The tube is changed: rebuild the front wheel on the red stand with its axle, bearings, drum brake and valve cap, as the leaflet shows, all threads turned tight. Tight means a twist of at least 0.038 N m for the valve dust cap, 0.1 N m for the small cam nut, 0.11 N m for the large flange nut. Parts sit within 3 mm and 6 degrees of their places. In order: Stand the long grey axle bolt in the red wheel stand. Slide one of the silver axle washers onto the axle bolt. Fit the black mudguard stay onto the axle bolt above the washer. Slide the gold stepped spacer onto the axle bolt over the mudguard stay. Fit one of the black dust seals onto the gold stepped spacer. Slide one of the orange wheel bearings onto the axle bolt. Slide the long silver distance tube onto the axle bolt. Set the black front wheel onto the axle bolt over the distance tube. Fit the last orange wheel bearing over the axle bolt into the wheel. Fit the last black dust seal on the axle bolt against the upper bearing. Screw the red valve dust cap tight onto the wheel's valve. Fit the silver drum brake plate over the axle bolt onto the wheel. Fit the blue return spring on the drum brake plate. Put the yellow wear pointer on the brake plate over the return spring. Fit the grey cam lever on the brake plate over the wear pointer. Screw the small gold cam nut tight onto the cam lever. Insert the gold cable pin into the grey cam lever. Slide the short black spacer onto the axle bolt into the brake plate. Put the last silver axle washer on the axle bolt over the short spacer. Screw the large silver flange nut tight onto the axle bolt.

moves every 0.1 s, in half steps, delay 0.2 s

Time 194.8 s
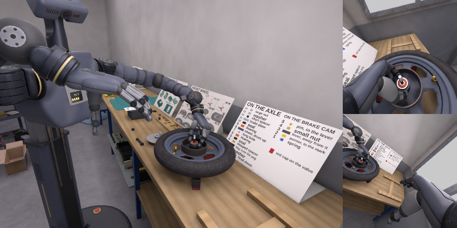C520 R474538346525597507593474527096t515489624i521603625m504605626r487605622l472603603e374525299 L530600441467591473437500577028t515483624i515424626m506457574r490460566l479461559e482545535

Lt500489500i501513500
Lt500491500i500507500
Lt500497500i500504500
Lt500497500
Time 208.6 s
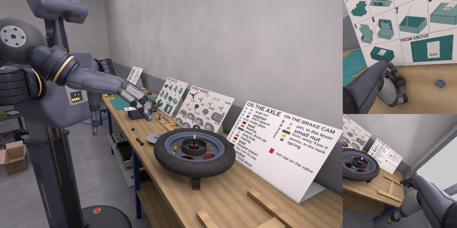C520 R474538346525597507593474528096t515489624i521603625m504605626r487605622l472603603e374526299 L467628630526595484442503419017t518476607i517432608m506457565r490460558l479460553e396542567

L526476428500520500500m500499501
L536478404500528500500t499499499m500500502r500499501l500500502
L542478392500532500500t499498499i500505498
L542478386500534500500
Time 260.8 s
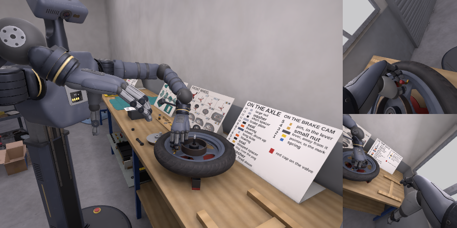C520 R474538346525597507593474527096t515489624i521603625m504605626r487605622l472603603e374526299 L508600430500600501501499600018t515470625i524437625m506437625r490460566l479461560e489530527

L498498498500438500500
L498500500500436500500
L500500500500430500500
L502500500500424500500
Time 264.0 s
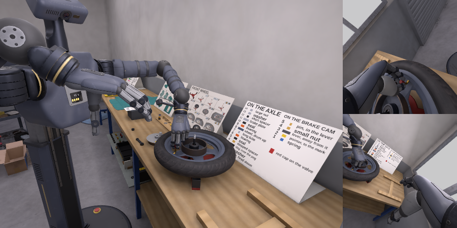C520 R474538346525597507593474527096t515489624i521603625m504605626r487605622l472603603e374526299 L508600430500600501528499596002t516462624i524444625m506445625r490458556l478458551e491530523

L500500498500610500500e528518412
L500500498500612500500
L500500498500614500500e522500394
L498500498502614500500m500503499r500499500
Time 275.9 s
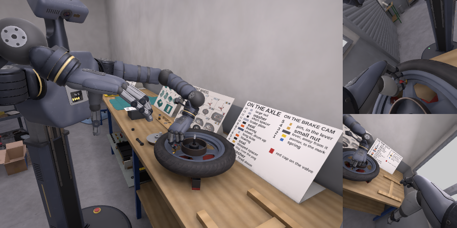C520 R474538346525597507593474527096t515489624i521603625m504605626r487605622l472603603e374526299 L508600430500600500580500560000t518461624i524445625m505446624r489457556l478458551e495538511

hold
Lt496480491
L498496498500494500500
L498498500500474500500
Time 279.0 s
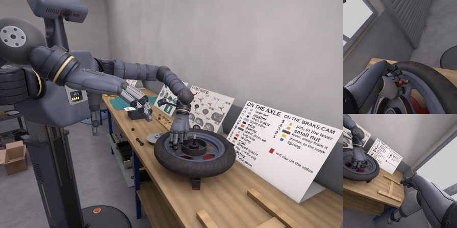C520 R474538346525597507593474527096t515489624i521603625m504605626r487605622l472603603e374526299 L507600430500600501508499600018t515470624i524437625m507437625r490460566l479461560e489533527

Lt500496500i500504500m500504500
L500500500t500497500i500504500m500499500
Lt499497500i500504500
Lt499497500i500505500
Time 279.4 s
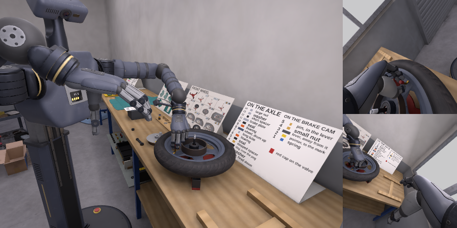C520 R474538346525597507593474527096t515489624i521603625m504605626r487605622l472603603e374526299 L507600430500600500497500600009t516465624i524442625m507440625r490460566l479461560e488532529

Lt500496500i500502500
Lt500496500i500499500
Lt501498499i499503499m499501500
Lt501493497i499506498m499504498r500500498l500500498
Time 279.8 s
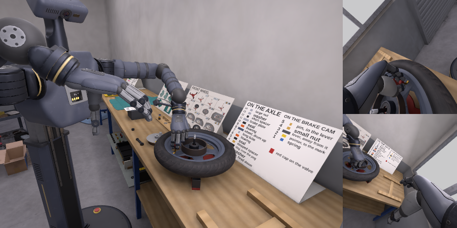C520 R474538346525597507593474527096t515489624i521603625m504605626r487605622l472603603e374526299 L507600430500600500498500600006t515462625i524443626m507438625r490460566l479461560e488532529

Lt501492497i498507498m500505498r500500497l501500497
hold
Lt501490497i499505498m500504499r500500497l501499497
Lt501488496i499506498m499505499r500500497
Lt501487495i499507497m499505498l500500498
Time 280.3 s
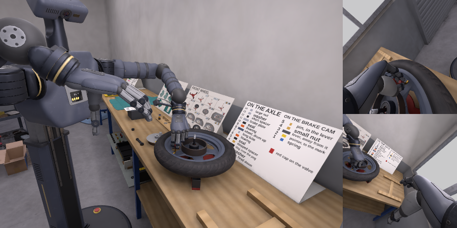C520 R474538346525597507593474527096t515489624i521603625m504605626r487605622l472603603e374526299 L507600430500600500498500600003t515461624i524446625m506440624r490460562l479461557e488532529

Lm500506497r500499497l500500498
Ll500500498
Li498506498r500499497l500499498
hold
L500496498
Lr500499499l500499499
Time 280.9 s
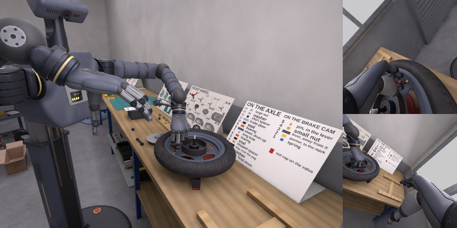C520 R474538346525597507593474527096t515489624i521603625m504605626r487605622l472603603e374526299 L507600430500600500498500600001t516459623i524448625m506440624r490459557l478460552e488532529

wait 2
L500498498500526500500
L500498498500552500500
L500498498500562500500t501486495m500507497r500499499l500499499
L500498498500564500500t500484494m500508497
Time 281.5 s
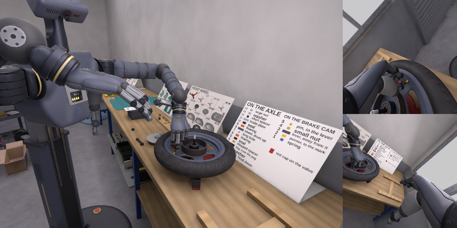C520 R474538346525597507593474527096t515489624i521603625m504605626r487605622l472603603e374526299 L507600430500600501511499599001t516460623i524448625m506440624r490458557l478459552e489534526

L500498498500564500500t500483492i498507497m500509496e518510458
L498498498500564502500t499482492
L498498498500564502500i498508497
L496498498500560500500t498483493m499509496
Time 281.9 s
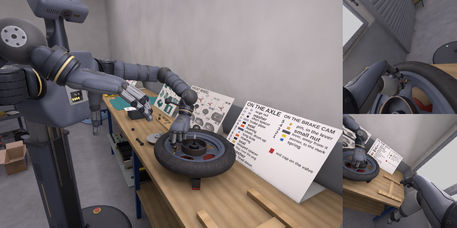C520 R474538346525597507593474528096t515489624i521603625m504605626r487605622l472603603e374526299 L508600430500600500560500580000t518458623i523448625m506441625r490457556l478458551e493537518

L496498498502538500500
Lt495483493i499504498m500509496
Li498507497
L496498500500500500500
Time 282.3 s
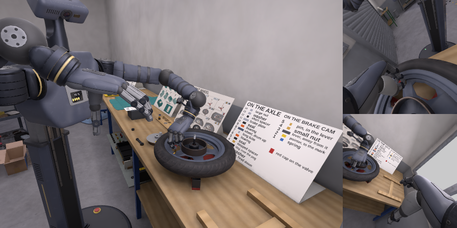C520 R474538346525597507593474527096t515489624i521603625m504605626r487605622l472603603e374526299 L508600430500600500580500560000t519458623i523450624m505442624r490457556l478458551e495538511

hold
L496498498500496500500t494483492i499505497m500508496
L496498498502476500500e496490518
L496498500502456500500
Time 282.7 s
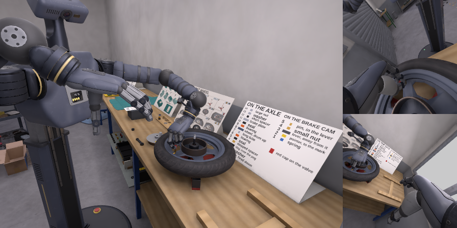C520 R474538346525597507593474528096t515489624i521603625m504605626r487605622l472603603e374526299 L508600430500600500580500560000t519458623i523451624m506442624r490457556l478458551e495538511

L496498500500446500500t493484493i499502500m500509496
L496498500500444500500i499502500
L496498500500444500500e486482540
L498500500500448500500t497488495m500508496
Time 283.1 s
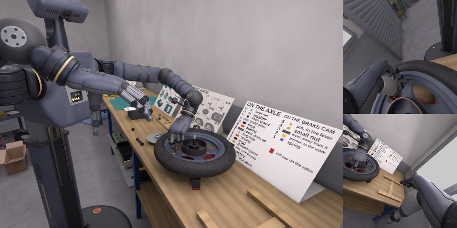C520 R474538346525597507593474528096t515489624i521603625m504605626r487605622l472603603e374526299 L508599430500600500557500582000t516458623i522454622m506440625r490457556l478458551e492537519

L498500498500468500500t500496499i500499500m500503499
Lt502501500i501498500m500500499
L500500500500498500500t502502500i501496501m500499500
Lt501502499i501495501m500498499
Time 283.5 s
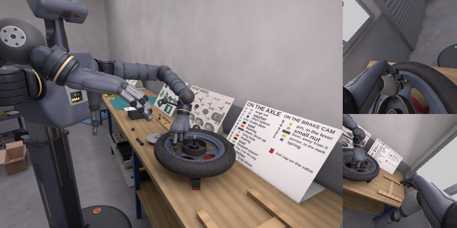C520 R474538346525597507593474527096t515489624i521603625m504605626r487605622l472603603e374526299 L507599430500600500530500595000t515460624i522455622m506439625r490457556l478458551e490534524

Lt501503500i501494501m500497500
Lt500506500i501486502m500495500r500502504l501502503
Lt500506501i501483503r500501504l501503504
L500500500t499505501i501483503m501500500r500502507l500501503
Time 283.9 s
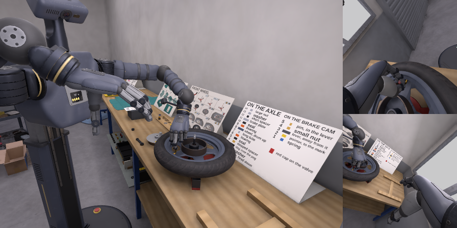C520 R474538346525597507593474527096t515489624i521603625m504605626r487605622l472603603e374526299 L507599430500600500530500595005t516463623i523450622m506435625r490457556l478458551e490534524

Li500494501m500503500l500501502
Li500501500m500504500r500500504l500500502
Lt500501500r500500502
Lr500500502l500500502
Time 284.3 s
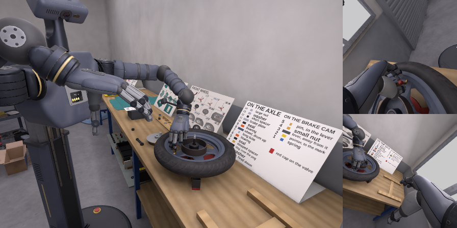C520 R474538346525597507593474527096t515489624i521603625m504605626r487605622l472603603e374526299 L507599430500600500530500595019t515469624i524434625m506435625r490460563l478460555e490534524

hold
Lr500500501l500500502
hold
Ll501501502
hold
L500502502
hold
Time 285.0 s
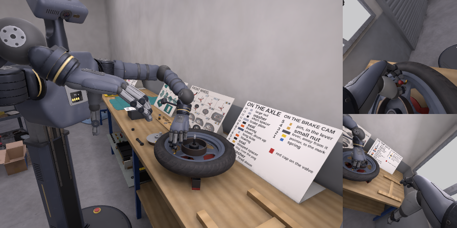C520 R474538346525597507593474527096t515489624i521603625m504605626r487605622l472603603e374526299 L507599430500600500530500595018t515469624i524436625m506437625r490460566l479461559e490534524

hold
hold
L500500498500470500500
L502500496500438500500t500499500i500499500
L500498496500446500500t500495500i500504500
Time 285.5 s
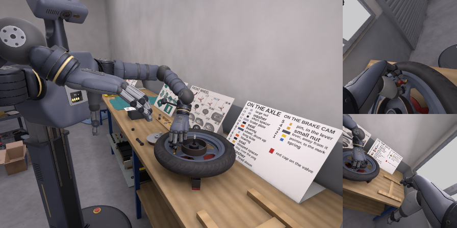C520 R474538346525597507593474527096t515489624i521603625m504605626r487605622l472603603e374526299 L507600430500600501527499596018t515469624i524436625m506437625r490460566l479461560e490534525

Li500504500
Lt500495500
L500500500500500500500t500495500i500504500
Lt500496500i500504500
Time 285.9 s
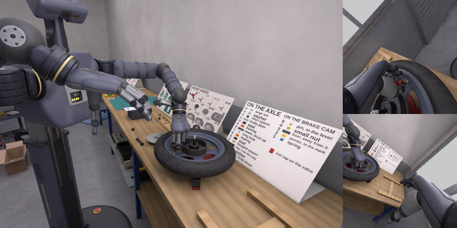C520 R474538346525597507593474527096t515489624i521603625m504605626r487605622l472603603e374526299 L507600430500600501498499600011t515465624i524440625m506437625r490460566l479461560e489531528

Lt500495500i500504500
Lt500501500
Lt500494498i499502499m500503499l500500499
Lt501490496i499504498m500505498r500500497l501500497
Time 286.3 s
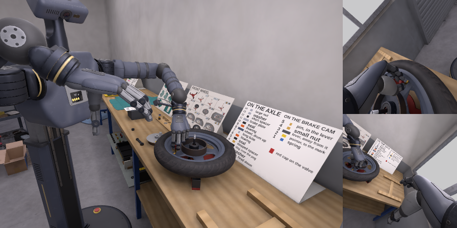C520 R474538346525597507593474527096t515489624i521603625m504605626r487605622l472603603e374526299 L507599430500600500498500600007t515462625i524443625m506437625r490460566l479461560e489531528

hold
Lt501491497r500500497l501499497
Lt501489497i499504499m500504499r500500497l501500497
Lt501488495i499505498m500505498l500500498
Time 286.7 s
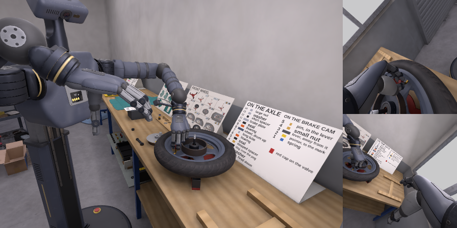C520 R474538346525597507593474527096t515489624i521603625m504605626r487605622l472603603e374526299 L507600430500600501498499600003t515459624i524444625m506439624r491460562l479461556e489531528

Lt501487495i499506498m500506498r500500497l500500498
Lt501487495m500507497r499500497l500500498
Ll500499498
Lr500499498
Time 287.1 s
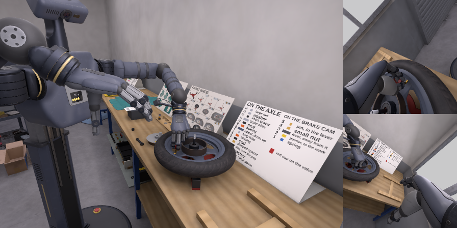C520 R474538346525597507593474527096t515489624i521603625m504605626r487605622l472603603e374526299 L507600430500600501498499600001t515458624i524445624m506439625r490460559l479461553e489531528

L498498498
Ll500499499
Lr499499499
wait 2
L498498500500526500500r500499499l500499499
L498498500500552500500t501486494m500508497
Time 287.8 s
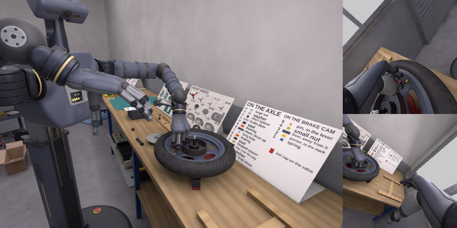C520 R474538346525597507593474527096t515489624i521603625m504605626r487605622l472603603e374526299 L507600430500600501498499600001t515458624i524446624m506439624r490458557l478459551e489531528

L500498498500562500500t500487495i499504499m500507497r500499499
L500498498500564500500t500486495m500508497e516516462
L498498498500564500500t500484494i499503499m499509497
L498498498500564500500t499482493i499505498m499510496
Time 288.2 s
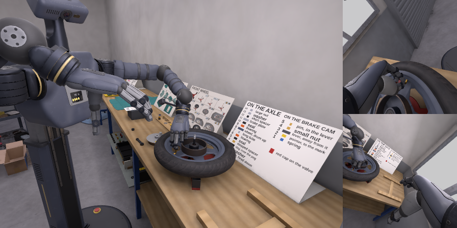C520 R474538346525597507593474527096t515489624i521603625m504605626r487605622l472603603e374526299 L508600430500600501540499592000t517458624i523447624m506439624r490457556l478458551e491535522

L498498498500564500500t498481492i499506498e518506448
L496498498500560502500
L496498498500538502500t496482492
hold
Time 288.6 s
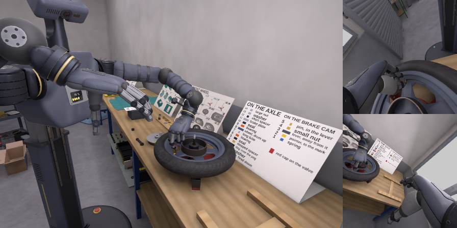C520 R474538346525597507593474528096t515489624i521603625m504605626r487605622l472603603e374526299 L508599430500600500573500568000t519457624i523449624m505441624r490457556l478458551e495537511

Lt494483492i499502499
L494498500502500498500
Lt493483492m501508496
hold
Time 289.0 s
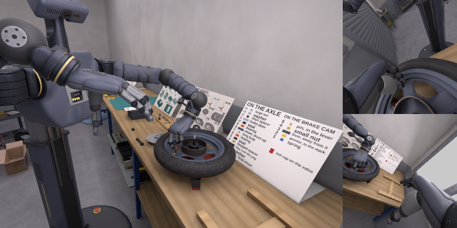C520 R474538346525597507593474528096t515489624i521603625m504605626r487605622l472603603e374526299 L508600430500600499580501560000t520456624i523449624m505442624r490457556l478458551e495537510

L496498498500496500500t492483492
L496498500500476500500
L494500500502456500500t491483492
L494500498502446500500e488490540
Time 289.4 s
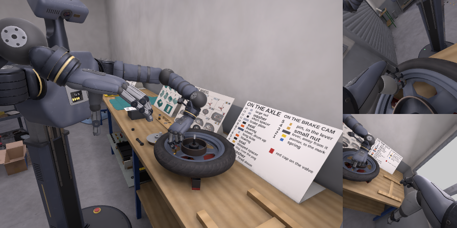C520 R474538346525597507593474527096t515489624i521603625m504605626r487605622l472603603e374526299 L508600430500600500578500562000t520457624i523449624m505441624r490457556l478458551e495537512

L496500498500444500500
L496500498500444500500t492483492i500500499m500510495
L496500498500448500500t495487494i500499500m500508496
L498498498500466500500t499495498m500504498e492484522
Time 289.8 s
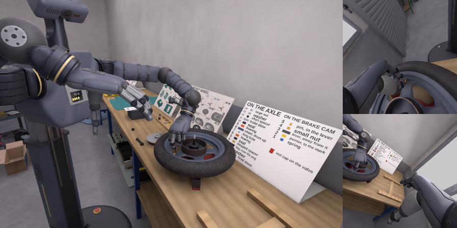C520 R474538346525597507593474528096t515489624i521603625m504605626r487605622l472603603e374526299 L508600430500600501544500590000t516457624i523450623m506439625r490457556l478458551e492535521

L498498498t502500500m500501500
Lt502502500i500498501m500499500
Lt501502500i500496501m500497500
Lt501503500i501494501m500496500
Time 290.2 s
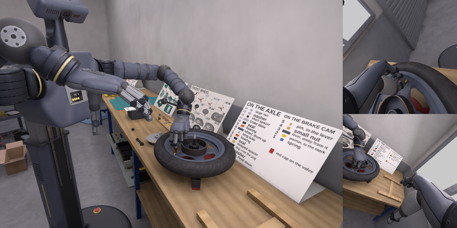C520 R474538346525597507593474527096t515489624i521603625m504605626r487605622l472603603e374526299 L507599430500600501530500595001t516460624i522450623m505438625r490457556l478458551e491534523

Lt500509500i501490501m500495500r500500503l500502504
Lt499508500i501492501m501498500r500501504l500501503
Li500494501m501502500r500502507l501502506
Lt499502500i500497501m501504500r500501504l501500503
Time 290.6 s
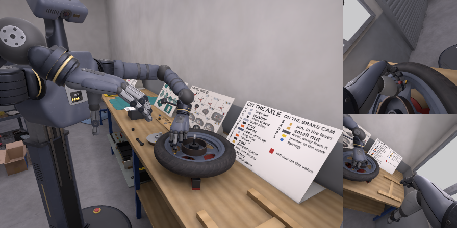C520 R474538346525597507593474527096t515489624i521603625m504605626r487605622l472603603e374526299 L507599429500600500530500595014t517466624i523441624m506433625r490458558l478459553e491534523

Lm500503500r500500503l500500503
Lr500500502l500500502
Lr500500502
Lr500500502
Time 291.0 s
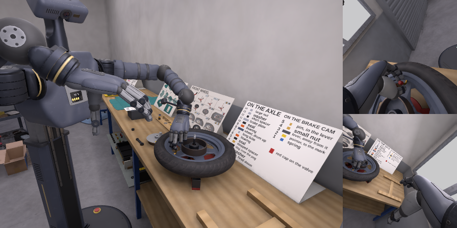C520 R474538346525597507593474527096t515489624i521603625m504605626r487605622l472603603e374526299 L507599429500600501530500595018t515469624i523437625m506437625r490459565l478460558e491534523

Ll501500501
Lr500501501
Lr500501501
L500502502l500501501
L502502502
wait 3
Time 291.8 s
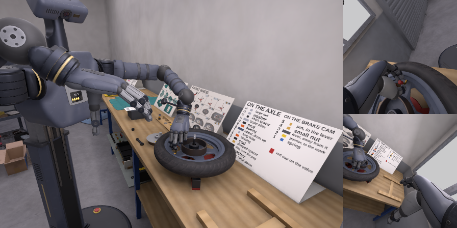C520 R474538346525597507593474527096t515489624i521603625m504605626r487605622l472603603e374526299 L508600430500600501530500595018t515469624i523437625m506436625r490460566l479461560e491534523

L500500498500470500500
L502500496500438500500
L500498498498446500500t500496500i500505500m500505500
L498498498498476500500
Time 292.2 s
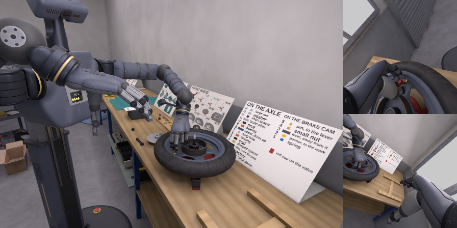C520 R474538346525597507593474527096t515489624i521603625m504605626r487605622l472603603e374526299 L508600429500600501508499600018t515469624i523437625m506437625r490460566l479461560e490532526

Lt500496500i500505500m500505500
Lt499496500i500505500m500499500
Li500505500
Lt500496500
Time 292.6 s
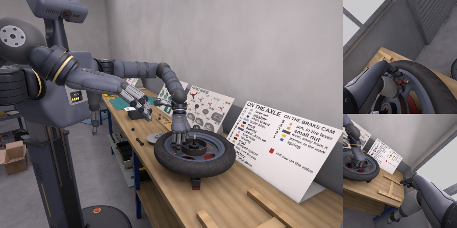C520 R474538346525597507593474527096t515489624i521603625m504605626r487605622l472603603e374526299 L508600429500600500497500600007t515464624i524443626m506440625r490460566l479461560e489531527

Lt500499500i500502500m500501500
Lt501493498i499504498m500505498r500500499l500500499
Lt501491497i499506498m500506498r500500497l501500497
Li499505498
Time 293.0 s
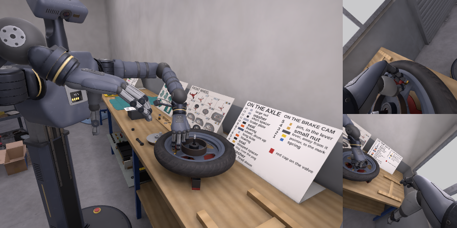C520 R474538346525597507593474527096t515489624i521603625m504605626r487605622l472603603e374526299 L508600429500600500497500600003t515462624i524446625m506441625r490460565l479461559e489531527

Lt501490496i499505498m500505498r500500497l501499497
Lt501488495i498505497m499506497r500500497l501499497
Lt501487495i498506497r500500497
Lm499507497r500500497l500500498
Li499506498r500499497l500500498
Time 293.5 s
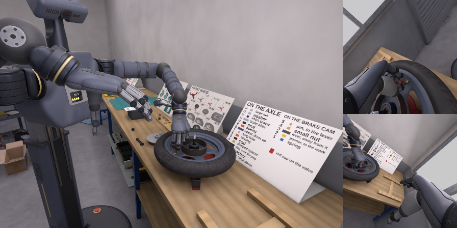C520 R474538346525597507593474527096t515489624i521603625m504605626r487605622l472603603e374526299 L508600429500600500497500600002t515461623i524447625m506441625r490460561l479460555e489531527

Ll500500498
hold
L500496500r500499498l500499499
hold
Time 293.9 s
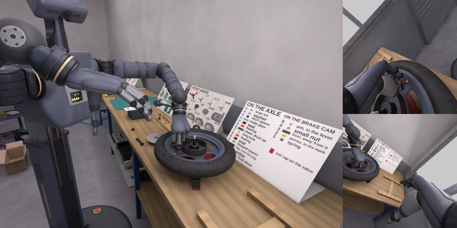C520 R474538346525597507593474527096t515489624i521603625m504605626r487605622l472603603e374526299 L508600429500600500497500600001t515461623i524447625m505442625r490459558l479460552e489531527

hold
L500498500500504500500r499499499l500499499
L500498500500526500500
L502498500500550500500
